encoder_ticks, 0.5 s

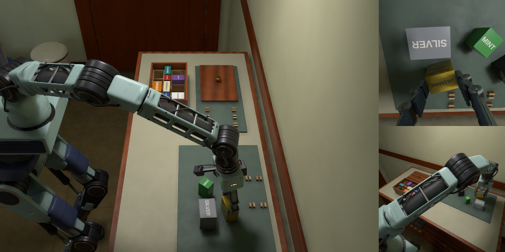R joints 34 65 26 58 -23 56 -26, 670 -242 86, 12 3 -99, -25 97 -1, 54. Torso joints 370. Base. Camera 528 -906 1077, 1 71 -71, 100 -1 1
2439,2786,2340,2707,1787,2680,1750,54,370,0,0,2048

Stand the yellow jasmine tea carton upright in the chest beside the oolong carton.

2445,2691,2368,2758,1792,2729,1778,43,369,0,0,2048
